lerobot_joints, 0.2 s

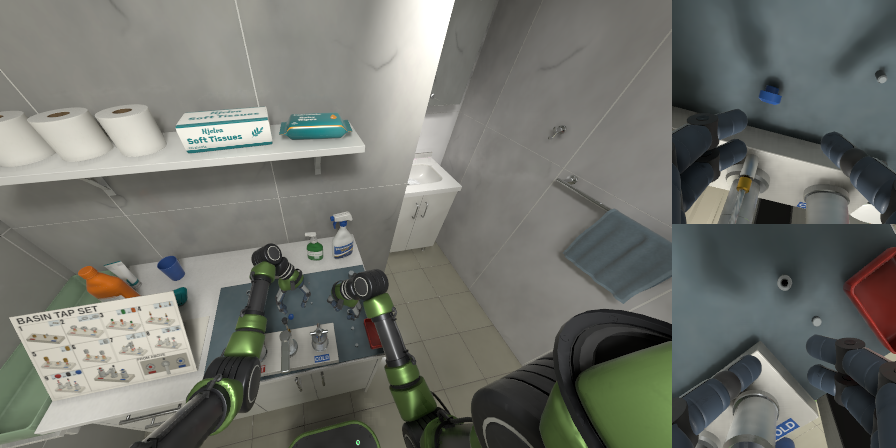R joints -8 -4 119 28 -85 138, 462 -114 1032, 1 0 -100, -57 -82 -1, 31, tips 0 -24 145, 12 24 146, -12 23 146. L joints -11 25 72 39 -101 122, 536 61 990, -37 6 -93, 11 -99 -11, 51, tips 0 35 146, 12 -33 147, -12 -33 147. Torso joints 781. Base. Camera 116 -17 1792, 71 -14 -69, -19 -98 0
{"right_j1.pos": -8.3, "right_j2.pos": -3.7, "right_j3.pos": 118.6, "right_j4.pos": 28.1, "right_j5.pos": -85.2, "right_j6.pos": 138.1, "right_grip.pos": 24, "right_thumb_x.pos": 0.0, "right_thumb_y.pos": -24.4, "right_thumb_z.pos": 145.1, "right_index_x.pos": 11.5, "right_index_y.pos": 23.6, "right_index_z.pos": 146.5, "right_middle_x.pos": -11.5, "right_middle_y.pos": 23.3, "right_middle_z.pos": 146.4, "left_j1.pos": -11.0, "left_j2.pos": 25.2, "left_j3.pos": 72.2, "left_j4.pos": 39.2, "left_j5.pos": -101.3, "left_j6.pos": 122.4, "left_grip.pos": 40, "left_thumb_x.pos": 0.0, "left_thumb_y.pos": 34.7, "left_thumb_z.pos": 145.7, "left_index_x.pos": 11.5, "left_index_y.pos": -33.4, "left_index_z.pos": 146.9, "left_middle_x.pos": -11.5, "left_middle_y.pos": -33.3, "left_middle_z.pos": 146.7, "t1.pos": 781.4, "forward.pos": 0.0, "left.pos": 0.0, "turn_left.pos": 0.0}

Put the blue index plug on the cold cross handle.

{"right_j1.pos": -12.0, "right_j2.pos": -1.4, "right_j3.pos": 116.8, "right_j4.pos": 28.5, "right_j5.pos": -86.1, "right_j6.pos": 135.6, "right_grip.pos": 25, "right_thumb_x.pos": 0.0, "right_thumb_y.pos": -25.0, "right_thumb_z.pos": 145.5, "right_index_x.pos": 11.5, "right_index_y.pos": 23.0, "right_index_z.pos": 146.5, "right_middle_x.pos": -11.5, "right_middle_y.pos": 23.9, "right_middle_z.pos": 146.8, "left_j1.pos": -6.0, "left_j2.pos": 18.6, "left_j3.pos": 88.3, "left_j4.pos": 39.8, "left_j5.pos": -105.1, "left_j6.pos": 126.4, "left_grip.pos": 48, "left_thumb_x.pos": 0.0, "left_thumb_y.pos": 39.3, "left_thumb_z.pos": 145.6, "left_index_x.pos": 11.5, "left_index_y.pos": -38.3, "left_index_z.pos": 146.8, "left_middle_x.pos": -11.5, "left_middle_y.pos": -37.6, "left_middle_z.pos": 146.7, "t1.pos": 781.4, "forward.pos": -0.1, "left.pos": 0.0, "turn_left.pos": 0.0}
